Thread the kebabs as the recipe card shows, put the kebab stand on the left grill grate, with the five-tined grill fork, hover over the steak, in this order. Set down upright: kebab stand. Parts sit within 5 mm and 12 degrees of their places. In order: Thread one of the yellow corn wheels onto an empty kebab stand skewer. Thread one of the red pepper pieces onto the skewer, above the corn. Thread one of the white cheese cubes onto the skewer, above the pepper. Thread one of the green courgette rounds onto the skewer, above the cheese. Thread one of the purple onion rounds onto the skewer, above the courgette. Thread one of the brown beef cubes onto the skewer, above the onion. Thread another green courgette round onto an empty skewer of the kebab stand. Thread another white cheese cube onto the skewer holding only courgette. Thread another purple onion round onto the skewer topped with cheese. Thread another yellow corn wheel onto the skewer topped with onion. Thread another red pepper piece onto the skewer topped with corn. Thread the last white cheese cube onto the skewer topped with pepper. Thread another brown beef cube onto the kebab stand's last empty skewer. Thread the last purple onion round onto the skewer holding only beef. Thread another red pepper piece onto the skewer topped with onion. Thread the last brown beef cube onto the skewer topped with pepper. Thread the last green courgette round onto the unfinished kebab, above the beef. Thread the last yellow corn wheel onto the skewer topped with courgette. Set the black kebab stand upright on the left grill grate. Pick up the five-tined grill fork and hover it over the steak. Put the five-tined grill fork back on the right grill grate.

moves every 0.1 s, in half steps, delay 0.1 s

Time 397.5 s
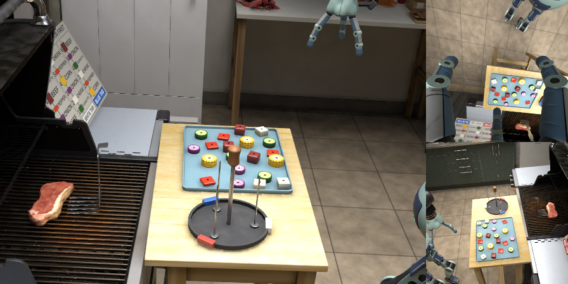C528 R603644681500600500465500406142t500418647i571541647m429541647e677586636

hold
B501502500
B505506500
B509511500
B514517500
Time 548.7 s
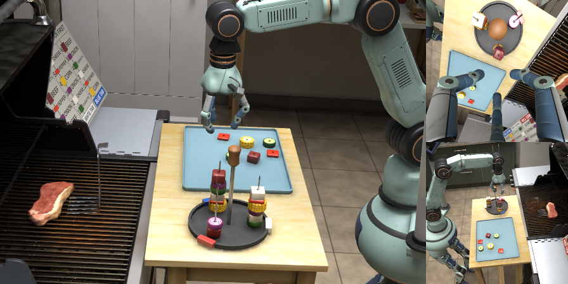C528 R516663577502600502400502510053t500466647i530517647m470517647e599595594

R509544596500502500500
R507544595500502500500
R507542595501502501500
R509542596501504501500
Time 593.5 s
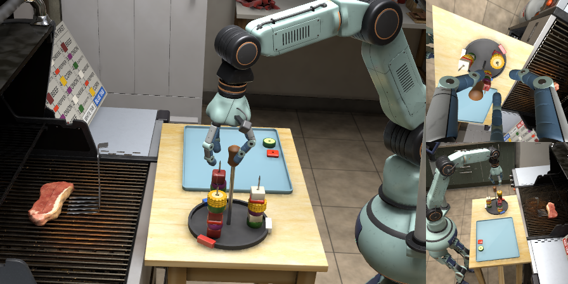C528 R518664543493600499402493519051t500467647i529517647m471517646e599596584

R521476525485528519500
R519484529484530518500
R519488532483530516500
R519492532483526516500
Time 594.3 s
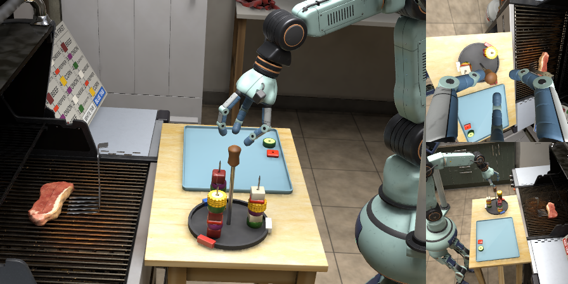C528 R525657554464592484422480559051t500467647i529517647m471517646e626585599

hold
hold
hold
hold
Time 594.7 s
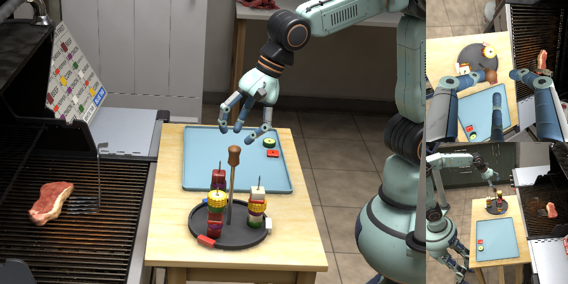C528 R526657555463591484424479561051t500467647i529517647m471517646e627585600

R503500500
R504502499 B502500500
R507500499 B504501500
R508500500 B505501500
R511500497 B506502500
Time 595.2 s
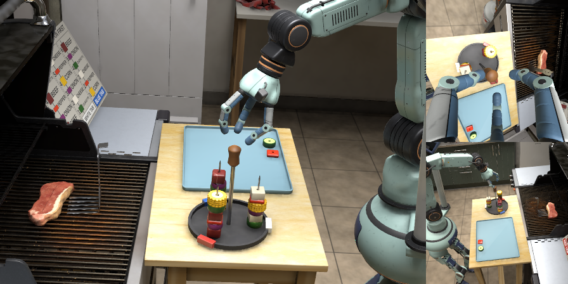C528 R526657555463591484424479561051t500467647i529517647m471517646e627585600

R517500498 B507502500
R517500498 B509502500
R518500496 B510502500
R520500498 B511503500
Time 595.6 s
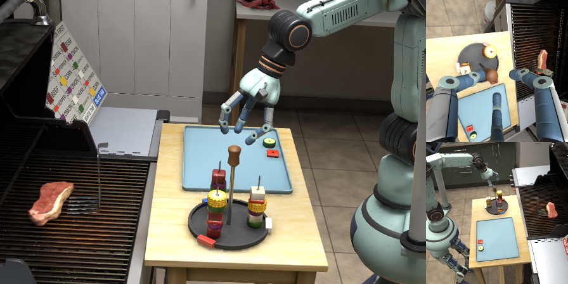C528 R526657555462591484424479561051t500467647i529517647m471517646e626585602

R524500496 B512503500
R527500496 B513503500
R528500498 B514503500
R527500496 B514504500
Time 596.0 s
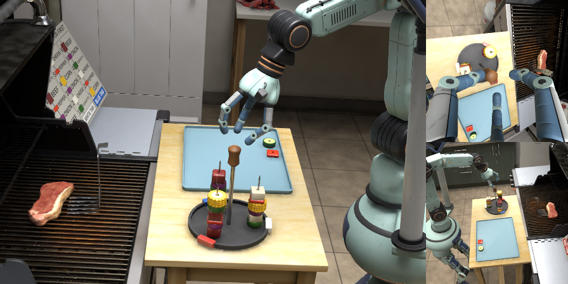C528 R526657555462591484424479561051t500467647i529517647m471517646e625584604

R528502495 B515504500
R531500495 B516504500
R531500498 B516504500
R533498497 B516504500
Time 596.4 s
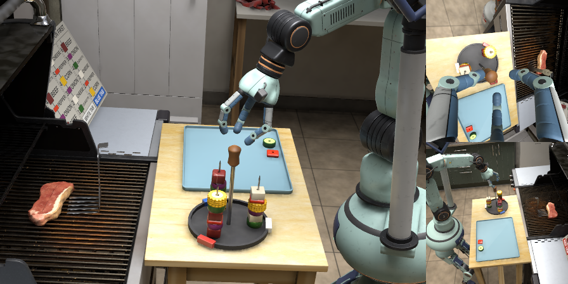C528 R526657555462591484424479561051t500467647i529517647m471517646e623584608

R533500494 B515504500
R531500495 B516504500
R531500495 B516504500
R530500497 B515504500
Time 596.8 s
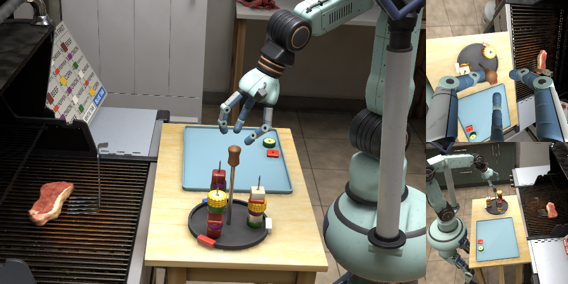C528 R526657555462591484424479561051t500467647i529517647m471517646e620584612

R530500497 B515503500
R531500495 B514503500
R527500496 B513503500
R527500496 B513504500
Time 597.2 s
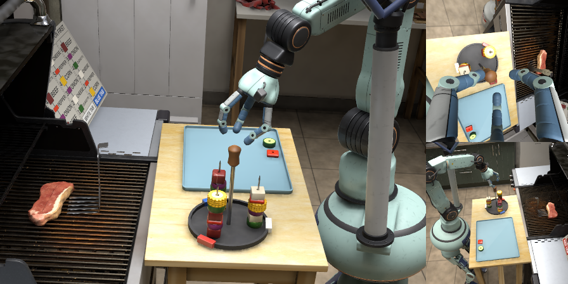C528 R526657555462591484424479561051t500467647i529517647m471517646e617585617

R524500496 B512503500
R520500498 B511503500
R520500498 B510502500
R518500496 B509502500
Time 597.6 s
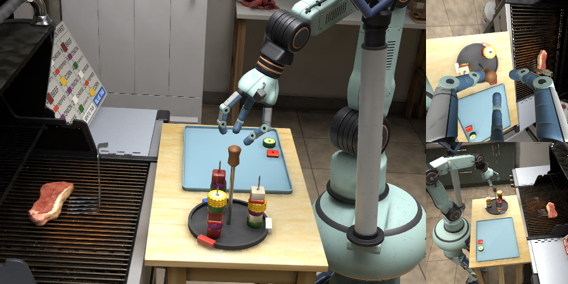C528 R525657555462591484424479561051t500467647i529517647m471517646e614586620

R516500499 B508502500
R513500499 B506502500
R510500499 B504501500
R507500499 B503501500
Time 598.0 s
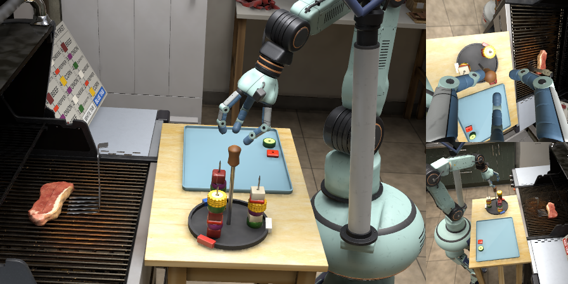C528 R525657555463591484424479561051t500467647i529517647m471517646e612586623

R504500499
R501500499
hold
hold
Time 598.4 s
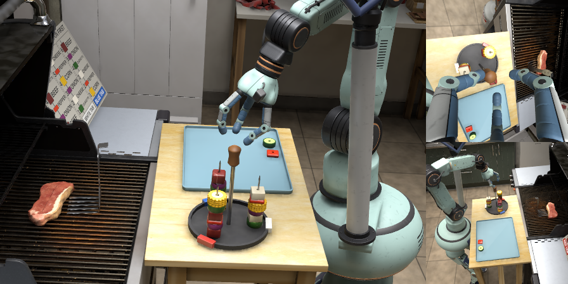C528 R525657555463591484424479561051t500467647i529517647m471517646e611587624

hold
hold
R501514501
R503530503
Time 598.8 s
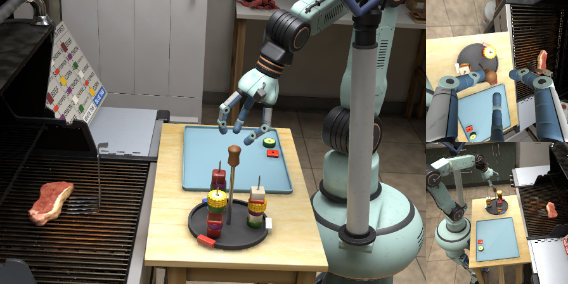C528 R525657555463591484424479561051t500467647i529517647m471517646e611587624

R501546501
R500554500
R501550501
R501536501
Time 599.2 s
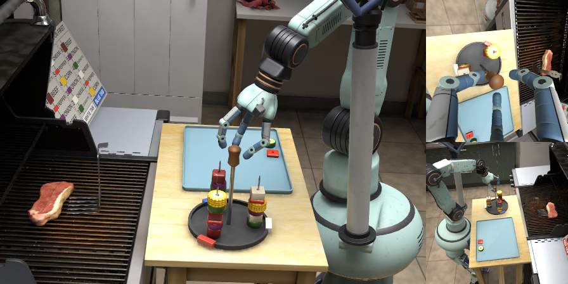C528 R526668555463591484424479561051t500467647i529517647m471517646e610586622

R501518501
R500506500
hold
hold
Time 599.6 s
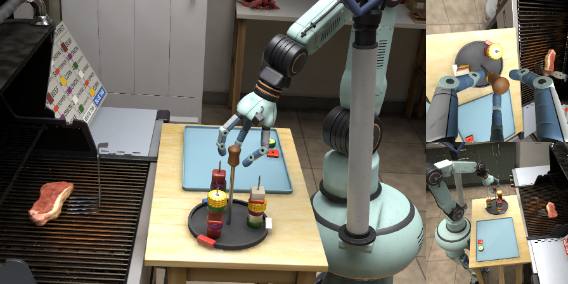C528 R526671555463591484424479561051t500467647i529517647m471517646e609586621

Rt500505500i496497500m504498500
hold
Rt500505500i495497500m504498500
Rt500505500i495497500m504498500
Rt500505500i495498500m504498500
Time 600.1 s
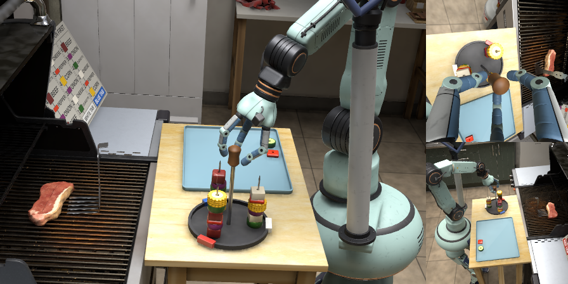C528 R526671555463591484424479561041t500472647i525514647m475515646e609586621

Rt500505500i495497500m504498500
Rt500505500i495497500m504498500
Rt500505500i499500500m504498500
Rt500505500m504498500
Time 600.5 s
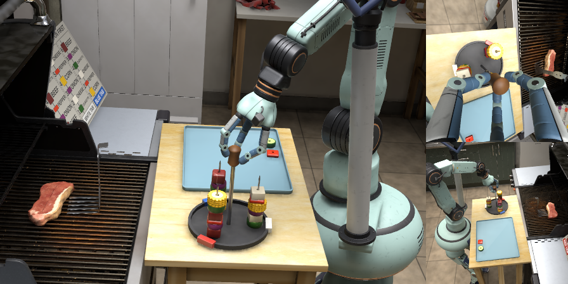C528 R526671555463591484424479561030t500478647i521512647m479512646e609586621

Rt500505500m504497500
Rt500505500m504497500
Rt500500499m504497500
Rt500502499i498498499m501500500
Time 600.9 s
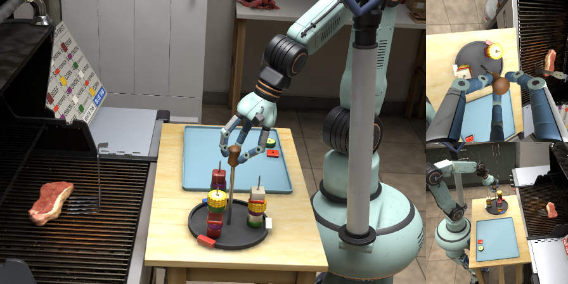C528 R526671555463591484424479561025t500482647i521513647m483510647e609586621

Rt500511495i486491494m511493494
Rt500519491i477486487m520488487
Rt500520490i476486486m522487486
R500498500
R500490500i477486486
R499478501t500519490i476486485m522487486
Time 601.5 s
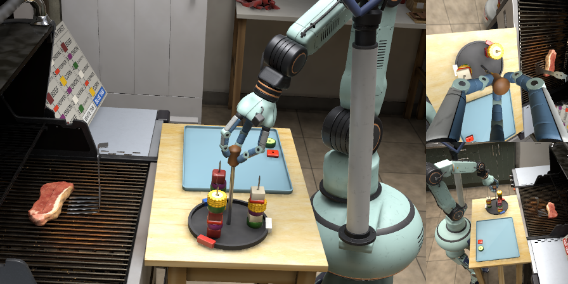C528 R526671555463592484424480561021t500484646i519511647m485509646e609586621

R494464500t500521488i473484482m525486483
R489452497t500524486i471483479m528485480
R476458492t500525485i471482478m529485479
R462458489
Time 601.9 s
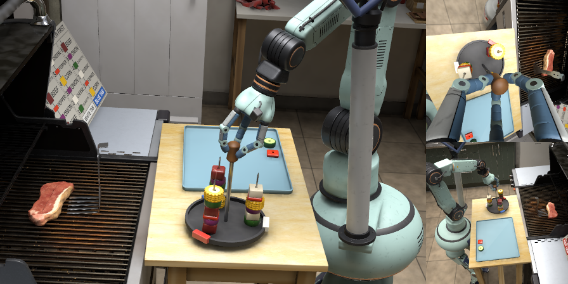C528 R524667555464592485424480561020t500484646i517511646m483507646e609586621

R441470484i472482479m530486479
R427482481
R419490478
R413486475
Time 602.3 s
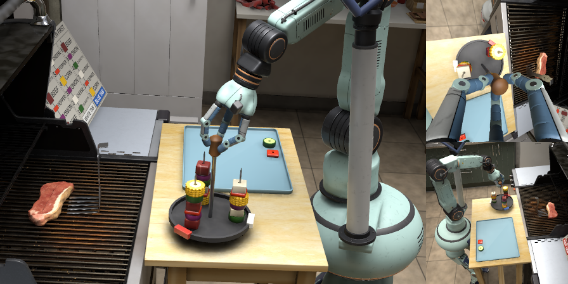C528 R512663551464592485423480561020t500484646i516512647m483506646e601584613

R413486475
R416486475
R416486475
R416486475
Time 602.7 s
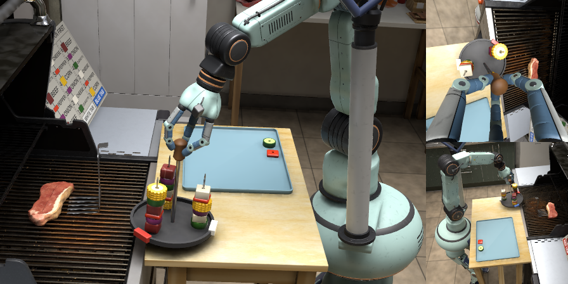C528 R492663545464592485423480561020t500484646i516512646m483506646e585586602

R416486478
R414484476
R414484476
R413484475
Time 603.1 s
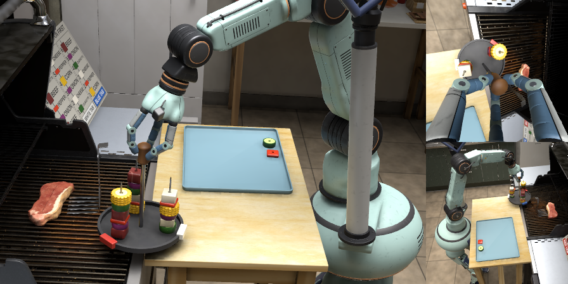C528 R472664539465592485423481561020t500484646i516512646m483506646e568591593

R413484475
R416484475
R416484475
R417488477
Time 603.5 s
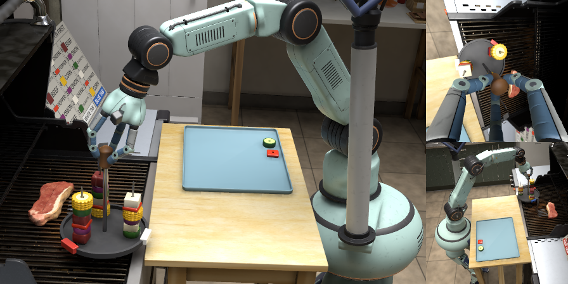C528 R453664533465592485423481561020t500484646i516512646m483506646e552602584

R426496480
R435504484
R448510486
R461512488
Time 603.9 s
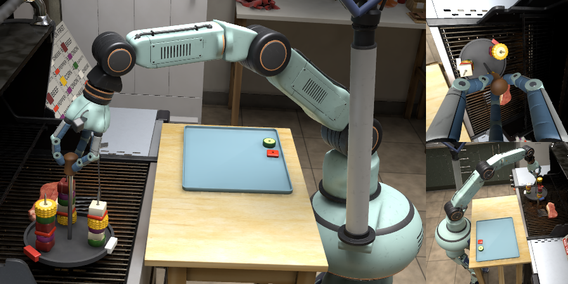C528 R435667528464592485423480561020t500484646i515512646m483506646e536618576

R473506492
R485498495
R494490500
hold
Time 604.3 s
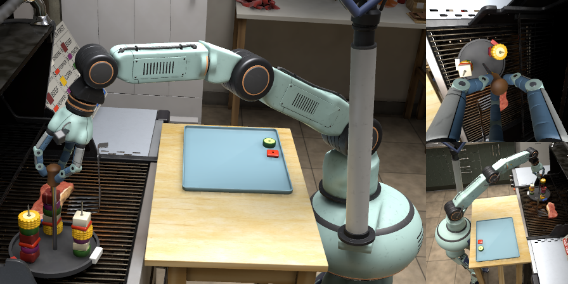C528 R428672525464592485423480561020t500484646i515512646m483506646e528630572

hold
hold
hold
hold
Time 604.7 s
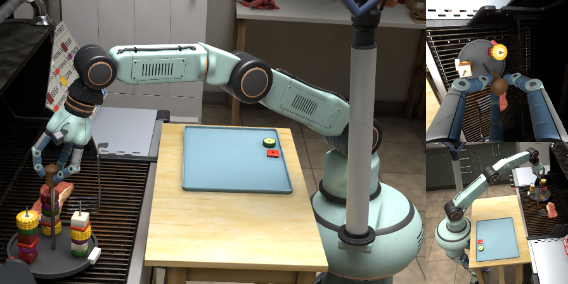C528 R428672526464592485424480561020t500484646i515512646m483506646e528630572

R504492502
R504500502
R506506503
R506506503
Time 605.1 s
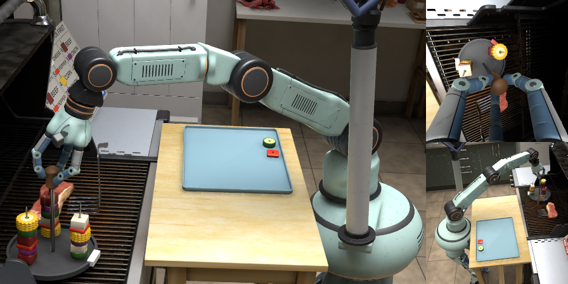C528 R428674525464592485423480561020t500484646i515512646m483506646e528630572

R506506503
R506504503
R504502502
R504498502
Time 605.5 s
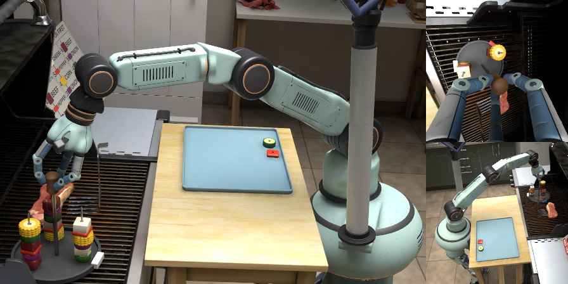C528 R428677526463592484424480561020t500484646i516512647m483506645e529628573

hold
hold
R500510500t500513494i484490491m516492492
Rt500500501i499500500m501500500
Rt500498500i502501500m498501500
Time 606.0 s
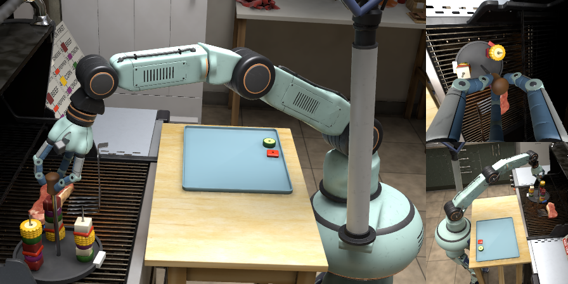C528 R428677525463592484424479561021t500484646i517513647m484507645e529629573

Rt500496500i503501500m496501500
Rt500488499i508504499m491506500
R500506500t500483499i512505498m487509500
Rt500487500i508503499m491508501
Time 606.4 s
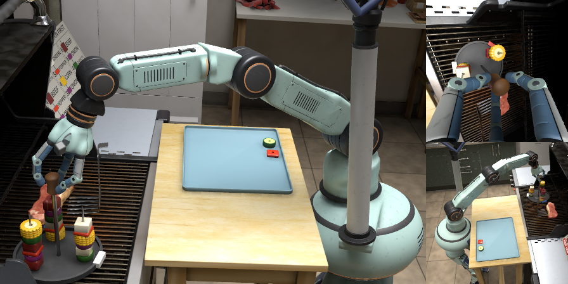C528 R428678525463591484424479561034t500476646i522515647m478510646e529628573

Rt500495500i504500500m496504501
Rm501501501
Ri499499500
R503492503m501500500
R508480503
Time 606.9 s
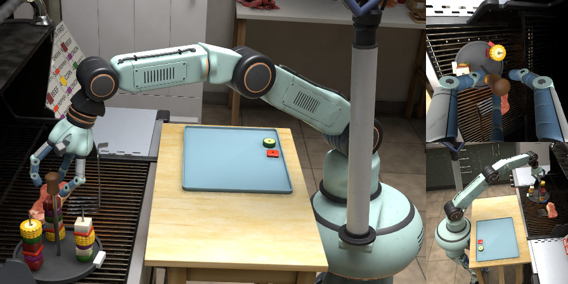C528 R428678525463591484424479561049t500468646i528516647m472516647e529628573

R517462506
R525446509
R531442521501496499500
R532454536506490497500
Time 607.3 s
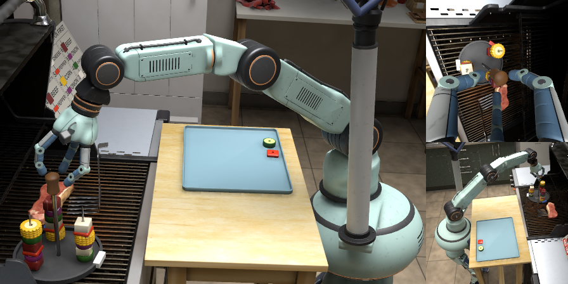C528 R431670527462591484424479561048t500468646i528516646m472516647e532623575

R525476553510482496500
R519498567514474492500
R516512575516470491500
R515518580516468491500
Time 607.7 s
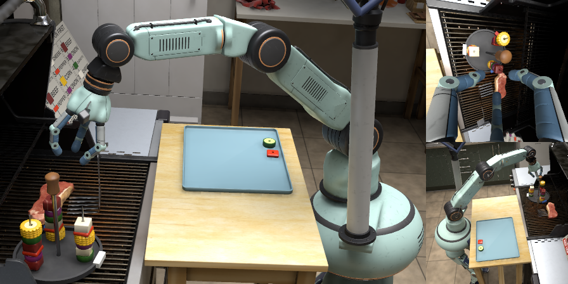C528 R437664538467593486416478549048t500468646i528516646m472516647e537615581

R515516582517468489500
R516516581517468489500
R516516581516466491500
R516516581514468489500
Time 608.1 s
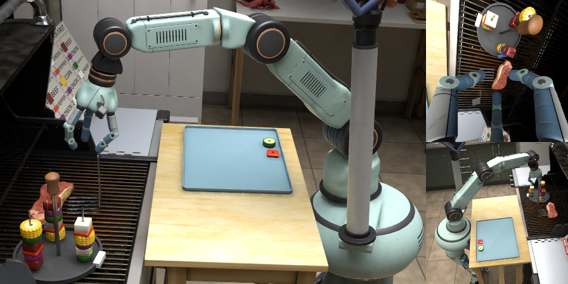C528 R440668556477597491405479524048t500468646i528516646m472516647e538612588

R515516580513468488500
R514516573512470489500
R510512560510476490500
R509508541507482493500
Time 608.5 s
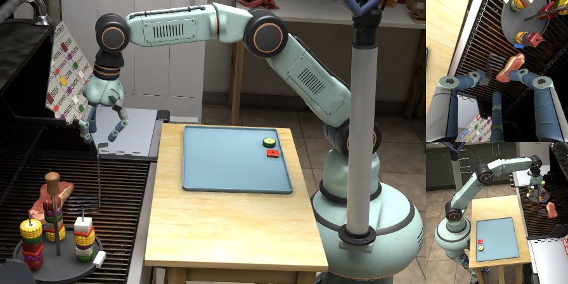C528 R444672573486599495401486498048t500468646i528516646m472516647e538611594

R505504523504490496500
R503500509
hold
hold
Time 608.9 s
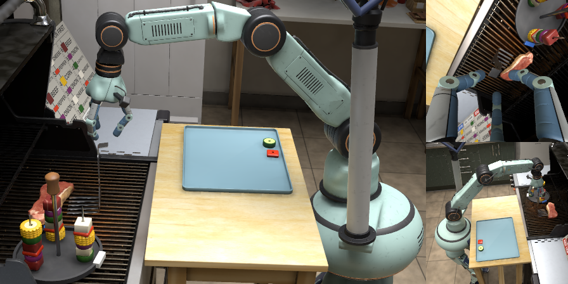C528 R445673580490599498401490489048t500468646i528516646m472516647e537611596

R499500499
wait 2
R499512501500498500500
R498528504
R497542503500498500500
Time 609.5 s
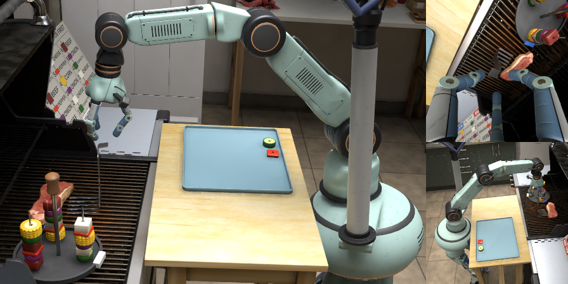C528 R445674580490599498401490488048t500468646i528516646m472516647e537612596

R496550501500498500500
R492552500
R487548498
R487538498
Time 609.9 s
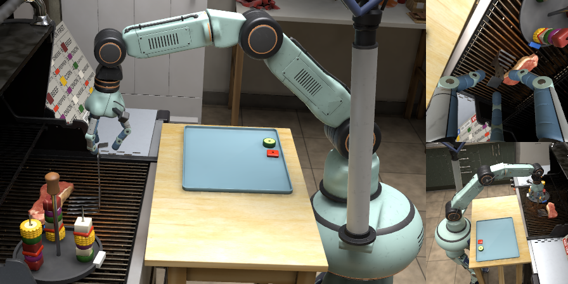C528 R444684580490599498401490487048t500468646i528516646m472516647e535614596

R489528500
R494514500
hold
hold
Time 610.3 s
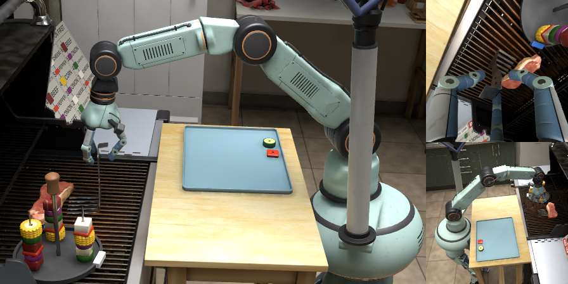C528 R441691580490599498401490487048t500468646i528516646m472516647e532616596

Rt500504500i496497500m504498500
hold
Rt500504500m504498500
Rt500504500i496498500m504498500
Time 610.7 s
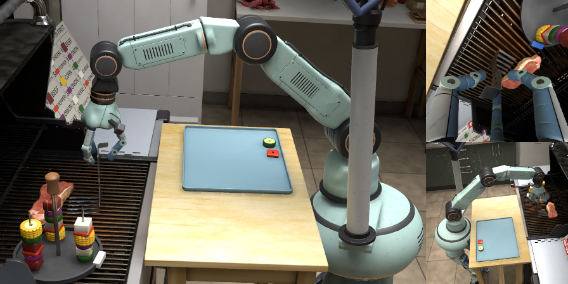C528 R442691580490599498401490487043t500470646i525515646m474514647e533616596

Rt500504500i496498500m504498500
Rt500504500i496498500m504498500
Rt500504500i496498500m504498500
Rt500504500i496498500m504498500
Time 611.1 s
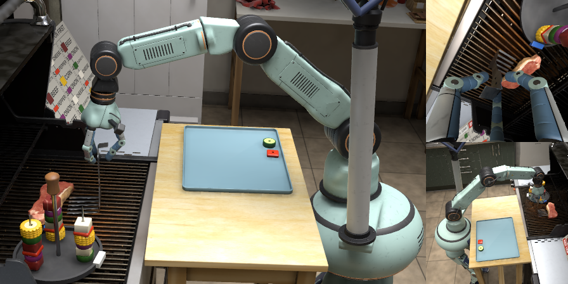C528 R442691580490599498401490487033t500475646i521512646m479512647e533616596

Rt500504500i496498500m504498500
Rt500504500i496498500m504497500
Rt500504500i496497500m504497500
Rt500504500i496497500m504497500
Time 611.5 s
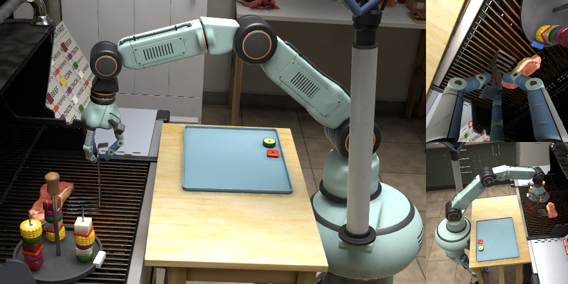C528 R442691580490599498401490487024t500480646i517510647m483510647e533616596

Rt500504500i496497500m505498500
Rt500504500i496498500m505498500
Rt500504500i495498500m505498500
Rt500504500i495498500m505497500
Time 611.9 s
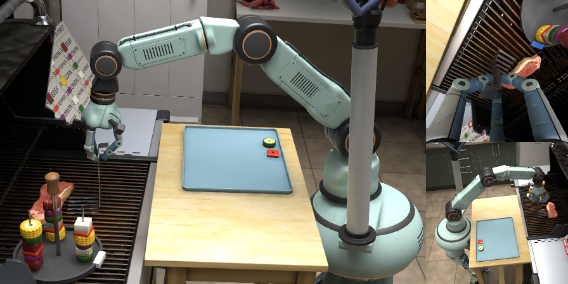C528 R442691580490599498401490487013t500485646i513507647m488507647e533616596

Rt500504500i495497500m505497500
Rt500504501i495497500m505497500
Rt500501500i495497499m503498499
Rt500502499i497497498m504497498
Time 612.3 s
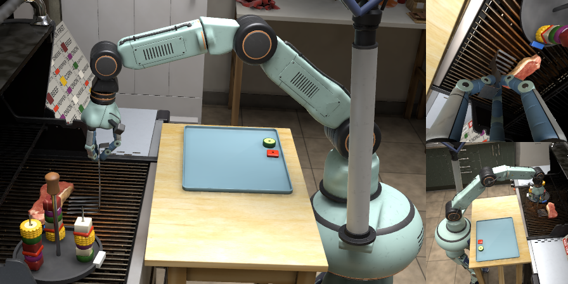C528 R442691580490599498401490487004t500489647i508505647m493505648e533616596

Rt500506496i493495494m508494494
Rt500510495i489493492m512492492
Rt500510495m512493492
R500490500i488493493m512493492
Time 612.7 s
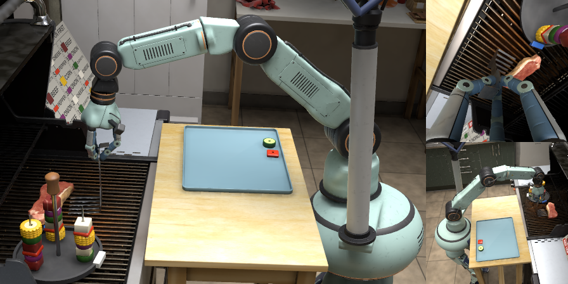C528 R442691580490599498401490487001t500490646i506504646m494504646e533616596

R501478501
R503462500
R500450500
R494448500
